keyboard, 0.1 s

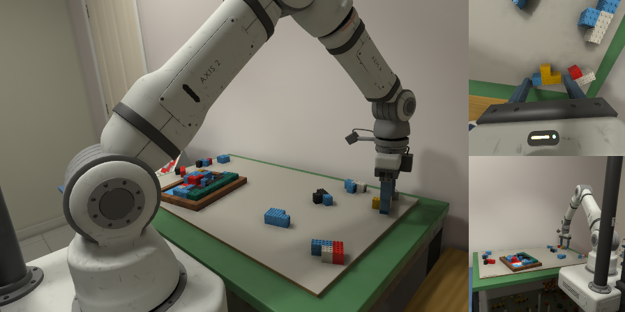R 342 327 660, 0 100 0, 55 0 83, 69. Base. Camera 363, -2 27 96, 100 8 0

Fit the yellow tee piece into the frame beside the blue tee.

> x20
